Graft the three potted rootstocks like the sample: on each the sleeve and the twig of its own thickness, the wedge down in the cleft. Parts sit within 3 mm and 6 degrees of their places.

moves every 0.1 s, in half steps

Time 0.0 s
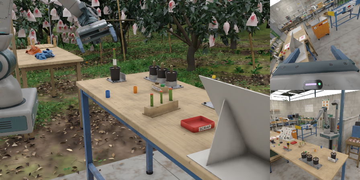C517 R469539510527535410406530483110e389464537

hold
R500504507501496502500
R501510518504490502494
R502518534505482504500
R501528548506474506493
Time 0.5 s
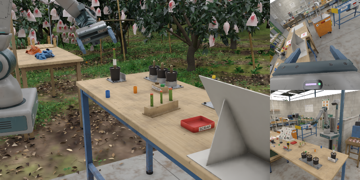C517 R469541514532537413407528477104e387464538

R500534558510468508500
R500536563511466510496
R499536566508466509500
R500538567508466509495
R501538569509464511500
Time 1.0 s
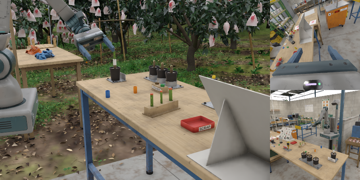C517 R469550530553546429415523452089e383463539

R499536566507464512495
R499536566505464513500
R499538568505464513495
R499538568505464513500
R499538568504464511495
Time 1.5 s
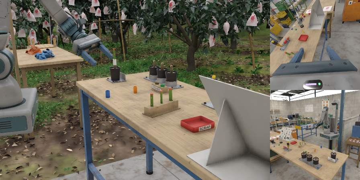C517 R468561550568557453435517426074e382463540

R498536567504464511500
R496538568504464514496
R494536569504464514500
R494536569501464513495
R496536568501464513500
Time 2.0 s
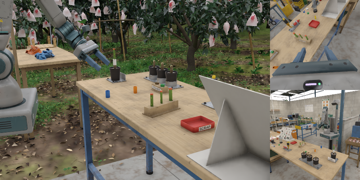C517 R466571567572566477460512409065e384463542

R496538568501462513496
R494538569500462512500
R491536568498464513496
R493536567498464513500
R493536567498462513496
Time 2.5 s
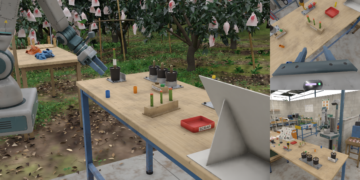C517 R465579583569573498487509401057e392465545

R492536565497462514500
R490536566495464512500
R491536568495464512500
R490536566495462512496
R492536565494462510500
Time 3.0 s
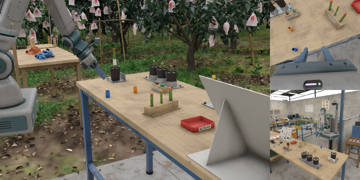C517 R462590602556581517524504403049e402469549

R491536563494462510500
R489536564494462510500
R489536564492462510497
R489536564492464510500e540528528
R491536563492464510500
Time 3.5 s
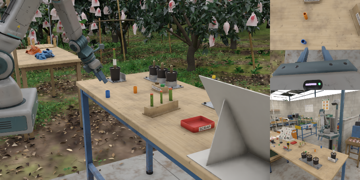C517 R459600619541587528554502416046e413476556

R491534559492464510500
R490532557491464508500
R491526547494470506500
R494518534496478505500
R497510518497488502500
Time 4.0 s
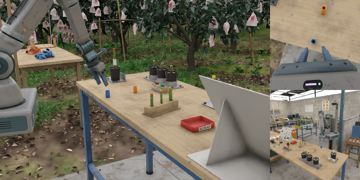C517 R457606631528591532574501432046e421483562

hold
hold
hold
hold
hold
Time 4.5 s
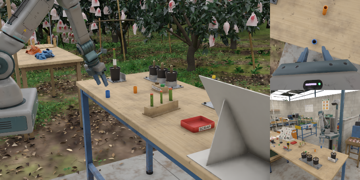C517 R456607632528591531574500433046e422484562

R506514506
R511530514500500500497
R516548523
R520554525
R520554523
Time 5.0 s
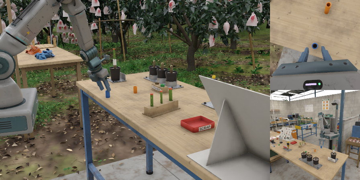C517 R460617636528591531574500433043e426490569

R517548518499500498495
R511538514
R508526509502498499500
R506512506
hold
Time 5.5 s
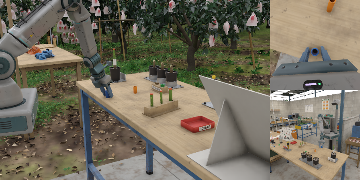C517 R462624639528591532575500434038e431498574

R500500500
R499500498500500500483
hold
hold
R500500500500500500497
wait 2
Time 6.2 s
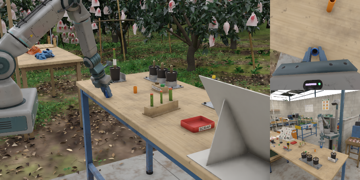C517 R462624639528591532575500434023e431498574

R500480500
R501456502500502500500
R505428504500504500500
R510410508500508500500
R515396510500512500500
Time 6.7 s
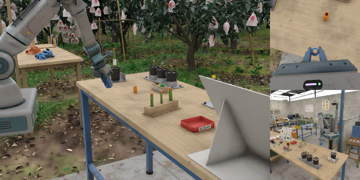C517 R464608640530590531572500430023e427491569

R517392513500514500500
R520390514500514500500
R520390514498514501500
R518390515498514501500
R518390515500514500500
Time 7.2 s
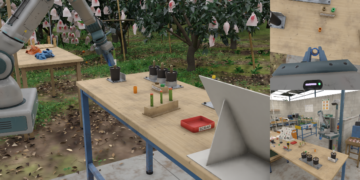C517 R468582644533591526564500423023e423483558

R518394515500516500500
R519402512500514500500
R513424511500510500500
R510450506502506499500
R505474504
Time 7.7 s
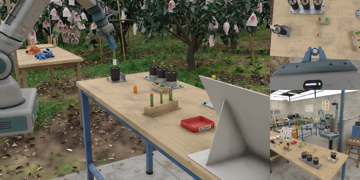C517 R472560647535591523555500417023e419479556

R503492501500502500500
hold
hold
B501500501
B507500507
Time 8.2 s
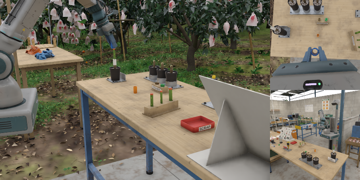C517 R472559647535591523555500416023e419479556

B519500520
R501502502 B533501536
R502502503 B546502551
B555503560
R499500503 B562504566
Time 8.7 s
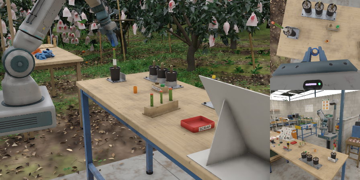C517 R472559667532591528565500424023e432479570

B565504568
B565504568
B561504564
B554503558
B545503547
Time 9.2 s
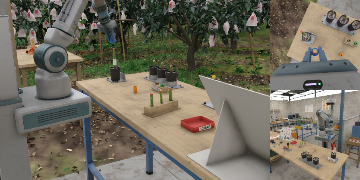C517 R466559705524591535582500443023e450479598

B533502534
R501498497 B520501520
hold
R502498496
hold
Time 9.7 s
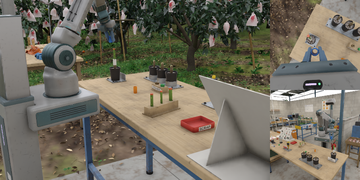C517 R464559712522591536585500448023e455479607

hold
hold
hold
R517506497 B500500500
R539514495500502500500
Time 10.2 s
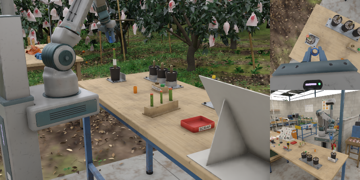C517 R465560712522591536585500448023e455479607

R567522491500504500500
R586528488500506500500
R599534486500506500500
R604538487500506500500
R606536486502506499500
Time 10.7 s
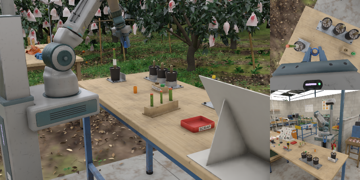C517 R490568709524591535582500443023e465484607

R605536484502508499500
R605536484502508499500
R606536486500506500500
R606536486500506500500
R604536487500506500500
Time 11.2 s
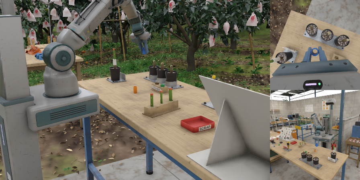C517 R515577706526590534579500439023e477494607

R600534487502506499500
R592532487502506499500
R571524490
R547516493499502498500
R522506498499502498500
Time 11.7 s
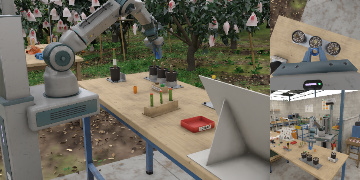C517 R536584704527590533576500435023e487505607

hold
R500498500
hold
hold
hold
R509502511
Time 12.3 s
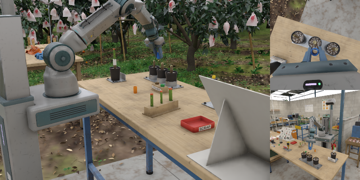C517 R537584704528590533576500435023e487505608

R519506521
R524514528
R524518528
R517522520
R511524510
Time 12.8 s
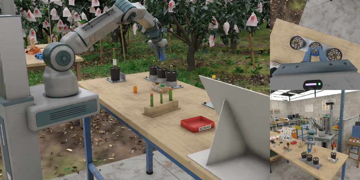C517 R542588710528590532576500435023e489514614

R503520505
R501518502
R500518500
R501518497
R500520500
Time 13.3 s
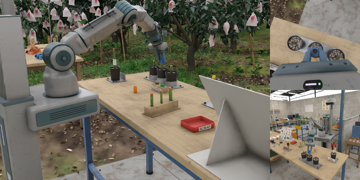C517 R543593710528590533576500435023e489516615

R500524500
R500524500
R500518500
R500510500
hold
hold
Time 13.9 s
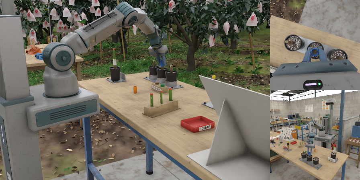C517 R543598710528590533576500435023e490518615

R500502500500500500520
hold
hold
hold
R497490495
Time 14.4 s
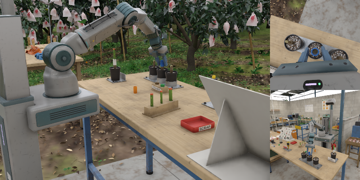C517 R543598710528590533576500435043e490518615

R492474491
R486456473500502500500
R483450452500504500500
R484460426500510500500
R491484403501514502500
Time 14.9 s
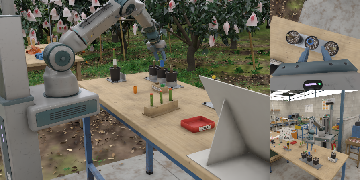C517 R539588698530590532573500431043e487505607

R496504388501518502500
R499512384500520500500
R499512384500520500500
R500512386498518501500
R503512384498518501500
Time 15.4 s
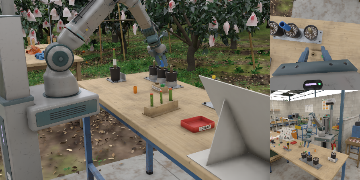C517 R540591669535590527560500420043e482490592

R502512385500520500500
R503510387500520500500
R504508386500520500500
R508508384500522500500
R508508384500522500500
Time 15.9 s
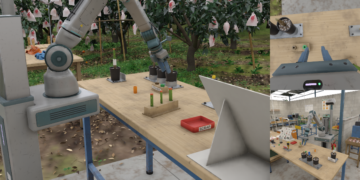C517 R541594638540590520544501410043e474481582

R509508385500522500500
R510508384500522500500
R511508386499522498497
R513506385499522498500
R516504386498522501500
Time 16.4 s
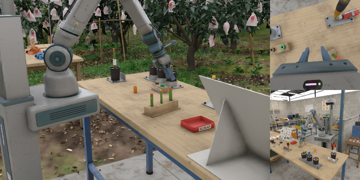C517 R544596612543589513528500404040e470477574

R519504384498522501500
R522506385500522500500
R523508386500524500500
R526510387500524500500
R529512388499522498500
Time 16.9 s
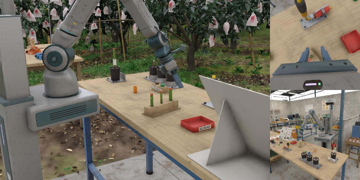C517 R551598579545589503505501400040e471477563

R530514389499522498500
R533516392499520498500
R535518391500520500500
R538520391500520500500
R539522393499522498500
